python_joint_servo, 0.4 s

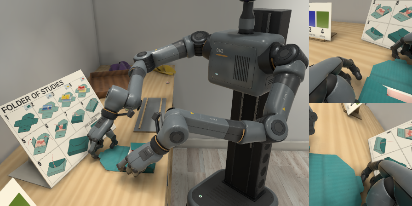R joints 63 45 -69 82 50 -60 56, 708 -145 9, -8 -1 -100, 100 2 -8, 35, tips 17 12 112, 27 82 114, 6 44 75, -12 33 68. L joints 42 21 -29 80 45 -64 42, 686 26 25, -15 -51 -85, -99 11 11, 35, tips 19 -11 112, 27 -81 114, 6 -44 75, -12 -33 67. Torso joints 569. Base. Camera 1092 641 585, -58 -71 -40, -77 64 -3
right.servo_j([1.097, 0.789, -1.212, 1.427, 0.872, -1.047, 0.984])
right.gripper.move(0.035)
right.move_thumb(0.017, 0.012, 0.112)
right.move_index(0.027, 0.082, 0.114)
right.move_middle(0.006, 0.044, 0.075)
right.move_ring(-0.012, 0.033, 0.068)
left.servo_j([0.725, 0.359, -0.498, 1.404, 0.784, -1.124, 0.728])
left.gripper.move(0.035)
left.move_thumb(0.019, -0.011, 0.112)
left.move_index(0.027, -0.081, 0.114)
left.move_middle(0.006, -0.044, 0.075)
left.move_ring(-0.012, -0.033, 0.067)
torso.move(0.569)
base.move(0.000, 0.000, 0.000)

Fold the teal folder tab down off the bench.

right.servo_j([1.018, 0.831, -1.234, 1.524, 0.612, -0.952, 1.163])
right.move_thumb(0.017, 0.011, 0.112)
right.move_index(0.027, 0.082, 0.113)
right.move_ring(-0.013, 0.033, 0.068)
left.servo_j([0.721, 0.357, -0.503, 1.394, 0.778, -1.111, 0.723])
left.move_thumb(0.017, -0.011, 0.113)
left.move_ring(-0.013, -0.033, 0.068)
